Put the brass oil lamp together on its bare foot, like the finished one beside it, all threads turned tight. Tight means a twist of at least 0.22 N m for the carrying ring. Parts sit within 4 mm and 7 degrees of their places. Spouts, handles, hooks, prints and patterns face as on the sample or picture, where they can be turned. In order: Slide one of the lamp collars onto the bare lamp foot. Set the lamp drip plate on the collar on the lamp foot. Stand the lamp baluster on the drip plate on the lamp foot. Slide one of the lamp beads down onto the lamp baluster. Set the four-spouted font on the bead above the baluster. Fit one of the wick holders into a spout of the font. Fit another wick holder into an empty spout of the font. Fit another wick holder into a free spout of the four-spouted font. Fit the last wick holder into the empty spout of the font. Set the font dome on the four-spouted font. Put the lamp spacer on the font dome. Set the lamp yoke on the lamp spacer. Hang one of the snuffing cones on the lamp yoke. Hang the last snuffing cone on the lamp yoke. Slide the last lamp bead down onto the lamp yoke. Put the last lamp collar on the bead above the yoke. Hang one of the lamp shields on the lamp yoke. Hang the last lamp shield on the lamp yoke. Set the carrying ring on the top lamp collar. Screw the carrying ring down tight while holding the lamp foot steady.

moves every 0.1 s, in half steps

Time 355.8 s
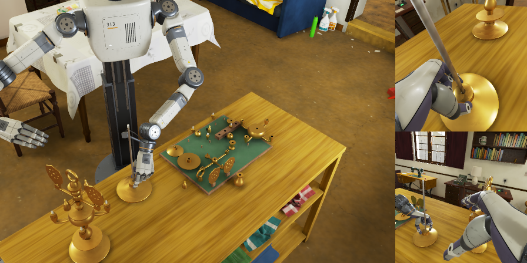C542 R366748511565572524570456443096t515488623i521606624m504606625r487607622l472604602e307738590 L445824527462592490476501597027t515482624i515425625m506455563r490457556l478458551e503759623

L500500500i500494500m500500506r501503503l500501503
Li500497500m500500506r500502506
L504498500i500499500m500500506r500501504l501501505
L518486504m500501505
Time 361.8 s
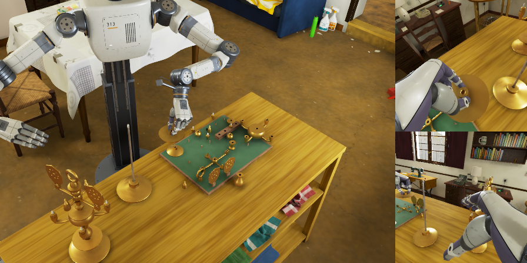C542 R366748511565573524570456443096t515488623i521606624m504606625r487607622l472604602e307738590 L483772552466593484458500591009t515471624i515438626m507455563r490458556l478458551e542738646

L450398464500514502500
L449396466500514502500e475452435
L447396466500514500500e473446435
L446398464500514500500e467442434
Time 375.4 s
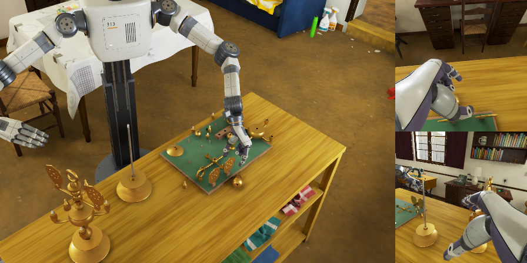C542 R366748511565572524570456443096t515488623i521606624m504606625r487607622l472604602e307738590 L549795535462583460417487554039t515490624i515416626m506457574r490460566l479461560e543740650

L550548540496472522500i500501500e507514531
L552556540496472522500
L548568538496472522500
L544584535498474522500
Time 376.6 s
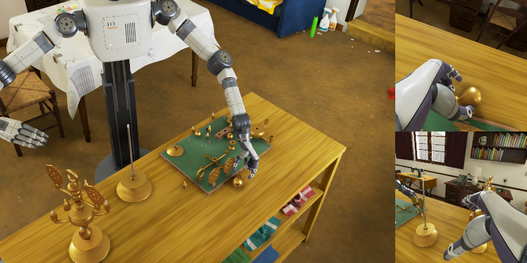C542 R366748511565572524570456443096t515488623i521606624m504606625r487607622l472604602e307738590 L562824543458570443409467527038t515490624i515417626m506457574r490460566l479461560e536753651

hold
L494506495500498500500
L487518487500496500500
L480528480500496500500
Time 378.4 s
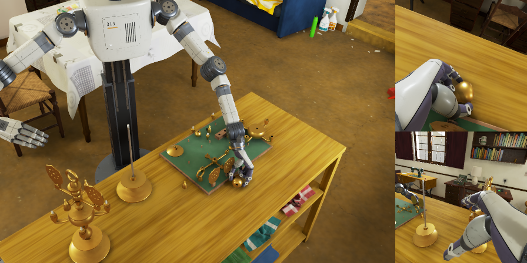C542 R366748511565572524570456443096t515488623i521606624m504606625r487607622l472604602e307738590 L557831537460570441408467524029t515484624i515423626m506457574r490460566l479461560e528756642

Lt500497500i500506500
Lt500496500i500506499
Lt500496500i500502499
Lt500497500i500505499
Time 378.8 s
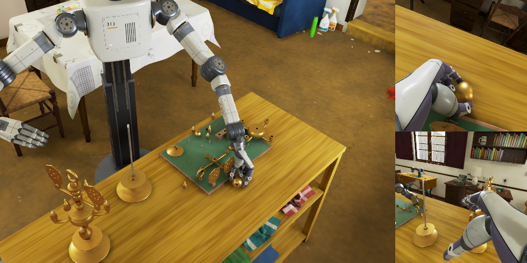C542 R366748511565572524570456443096t515488623i521606624m504606625r487607622l472604602e307738590 L557831537460570442408467524025t515482624i515425625m506457574r490460566l479461560e528756642

Lt501491498i501512498m500500498r500500498l500500498
Lt501485497i502518497m500500497r500500497
Lt501483497i502518496m500500497r500500497l501500497
L500494500t501482497i502518496m500500497r500500497
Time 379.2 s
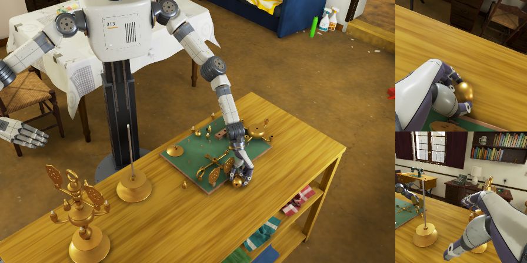C542 R366748511565572524570456443096t515488623i521606624m504606625r487607622l472604602e307738590 L557831537460570442408467524024t515481624i515427625m506457571r490460563l479461557e528756642

L500480500m500500497r500500497l501500498e517488508
L502460500m500500497r500500497l500500498
L504434500502502496500t503483497m500500497r500500497l500500498
L507424507507504493500
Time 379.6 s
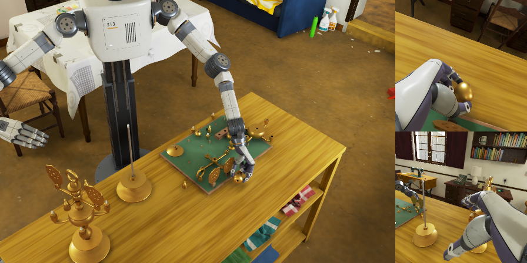C542 R366748511565572524570456443096t515488623i521606624m504606625r487607622l472604602e307738590 L558823537461572443408468524024t514480624i514427625m506457567r490460560l479460554e533753645

L513436509512512485500m500500497r500499497l500499498
L521462514517516478500
L522484517521520472500
L523492515521520470500m500499498r500499499l500499498
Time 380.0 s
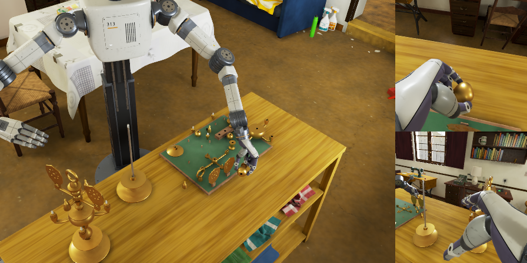C542 R366748511565572524570456443096t515488623i521606624m504606625r487607622l472604602e307738590 L562817540467584456407480531024t514481624i514427625m506457564r490459557l479459552e538748647

L522496517521520472500
L522496517521520472500
L522496519521520472500m500499500r499499499
L520498516521520470500
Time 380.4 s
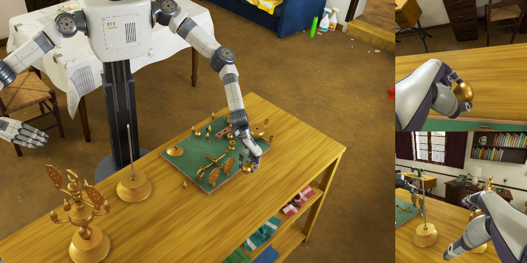C542 R366748511565572524570456443096t515488623i521606624m504606625r487607622l472604602e307738590 L567817544479594473409492542024t515481625i514427625m506455563r490458556l478459551e539745646

L518498516521520470500
L516498516521520472500e505484492
L514496518521520472500e507484495
L512496519521520472500e506488497
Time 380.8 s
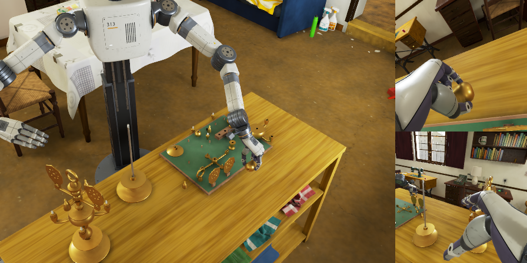C542 R366748511565572524570456443096t515488623i521606624m504606625r487607622l472604602e307738590 L571818548496599489416503554025t515481625i514427625m506455563r490458556l478459551e539742644

L508500521521520472500e504492498
L508500521521518470500
L504500521521518470500
L500500522521520472500
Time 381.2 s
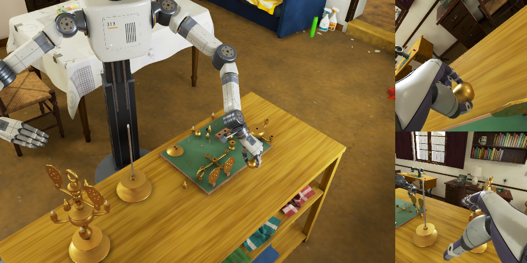C542 R366748511565573524570456443096t515488623i521606624m504606625r487607622l472604602e307738590 L573818553516599504425510565025t516481625i515428625m506455563r490458556l478459551e540741644

L499500524521520472500
L497500524521520472500
L493500523521520472500t500482496r500499500
L491500525521520472500
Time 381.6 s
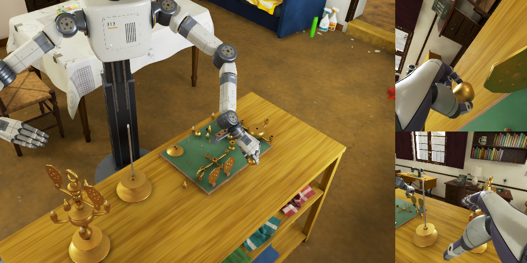C542 R366748511565572524570456443096t515488623i521606624m504606625r487607622l472604602e307738590 L573818558535592514437513577025t516481625i515428625m506455563r490457556l478459551e541741646

L489500527521520472500
L487502529521520472500e506496505
L485504528521520472500e504498500
L485502528521520470500e504498502
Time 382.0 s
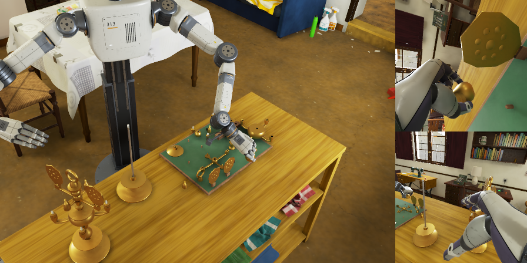C542 R366748511565572524570456443096t515488623i521606624m504606625r487607622l472604602e307738590 L571819564555581520451511586025t516481625i515428625m506455563r490457556l478459551e542740647

L483502528521518470500e502502504
L485502530521518472500e502502504
L483504530521520472500e501502506
L485506530521520472500t499482496e501502506
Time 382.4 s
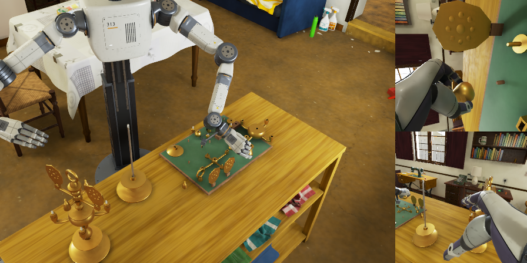C542 R366748511565573524570456443096t515488623i521606624m504606625r487607622l472604602e307738590 L569819570573565522465507594025t516481625i515428625m506455563r490457556l478459551e542741648

L483516530521520472500e496510502
L485528528519518474500e490516497
L490538519514512481500
L495538509507506491500
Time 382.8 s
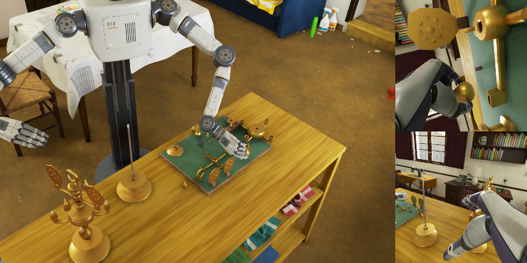C542 R366748511565573524570456443096t515488623i521606624m504606625r487607622l472604602e307738590 L567825574584551521476500597025t516481625i515428625m506455563r490457556l478459551e540744648

L498524502
hold
hold
hold
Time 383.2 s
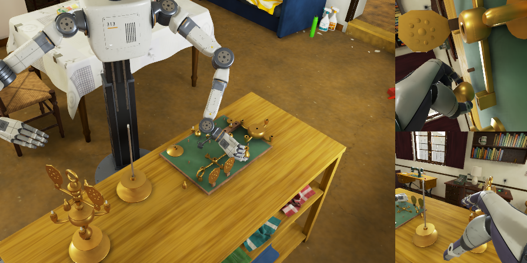C542 R366748511565573524570456443096t515488623i521606624m504606625r487607622l472604602e307738590 L567827575584550521476500597025t516481625i515428625m506455563r490457556l478459551e539746647

Lt498482496i503518496
hold
L500500500
L500506498
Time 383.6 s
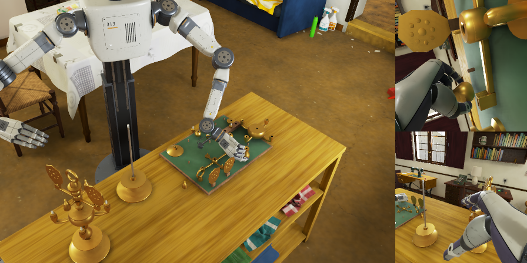C542 R366748511565572524570456443096t515488623i521606624m504606625r487607622l472604602e307738590 L567827574584550521476500597025t514481624i516427626m506455563r490457556l478459551e539746647

L500510498
L500510498
hold
hold
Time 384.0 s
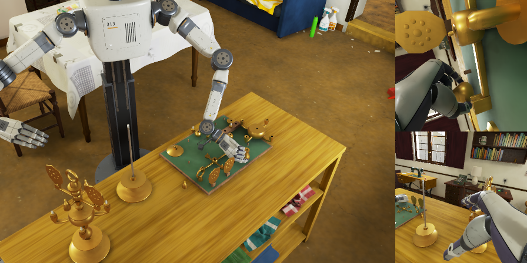C542 R366748511565572524570456443096t515488623i521606624m504606625r487607622l472604602e307738590 L568829574584550520476500597025t514481624i516427626m506455563r490457556l478459551e538747647

L498500502t501483496i501517496
Lt500492499i500508499
Lt500501500i500499500
Lt500502500i501498500
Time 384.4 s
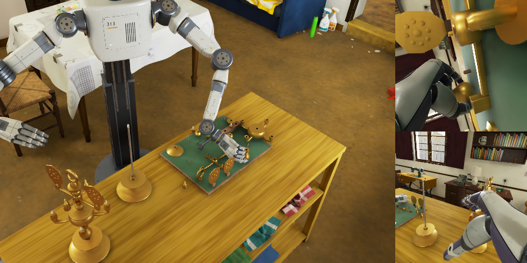C542 R366748511565572524570456443096t515488623i521606624m504606625r487607622l472604602e307738590 L567829574584550520476500597027t514483625i516426626m506455563r490457556l478459551e538747647

Lt500504500i501496500
Lt500507500i500492500m500501503r500501502l500501501
L500500500t501506500i499493500m500500506r500502504l500501503
Lt501503500i499496500m500500506r500503504l501503504
